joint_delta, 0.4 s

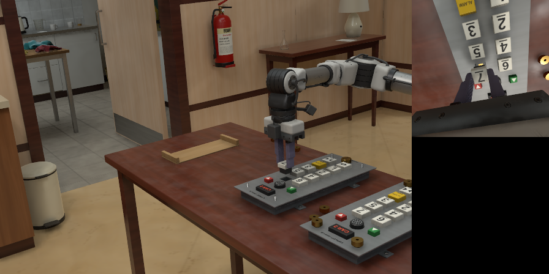R joints 65 100 -84 91 -79 96 12, 755 -171 84, -1 0 -100, -27 96 1, 29. Torso joints 569. Base. Camera 1336 1007 585, -28 -91 -30, -95 32 -8

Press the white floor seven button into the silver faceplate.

R498495492504493493512490 B500500500
